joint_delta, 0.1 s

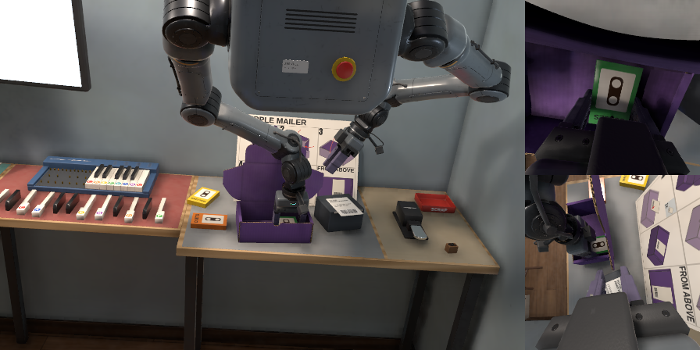R joints 46 58 -76 105 -52 -1 34, 391 -182 196, 0 53 -85, 100 1 0, 29. L joints 42 0 -99 67 -54 -47 146, 317 -58 18, 14 0 -99, 1 -100 0, 68. Torso joints 687. Base. Camera -1094 212 835, 90 -11 -41, -9 -99 8

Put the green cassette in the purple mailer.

L500500500501500500500515
